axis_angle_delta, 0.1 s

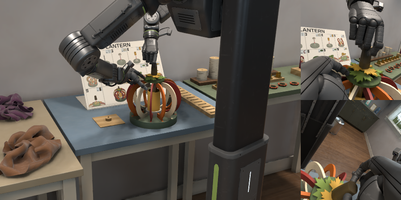R 356 -16 1034, -1 1 -100, -74 67 1, 9, tips 15 25 91, 16 54 92, 5 38 52, -8 36 47, -19 35 43. L 337 50 985, -33 -73 -60, -82 54 -21, 55, tips 13 6 105, 13 -86 105, 5 -36 62, -8 -33 56, -18 -33 50. Base. Camera -823 1020 1472, 71 -61 -35, -65 -76 1

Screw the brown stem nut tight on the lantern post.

right position: 0.1 0.0 -0.4; rotation: 0.00 0.01 -1.00 6.5; gripper: 0.0; thumb: 0.5 2.3 -1.5; index: 0.4 -2.4 -1.7; middle: 0.0 0.0 0.0; ring: 0.0 -0.1 0.0; little: 0.0 0.0 0.0
left position: -0.1 -0.1 -0.1; rotation: 0.05 -0.07 -1.00 0.3; gripper: 5.3; thumb: 0.0 0.0 0.0; index: 0.1 0.4 0.1; middle: 0.0 -0.1 0.0; little: 0.0 0.0 0.0
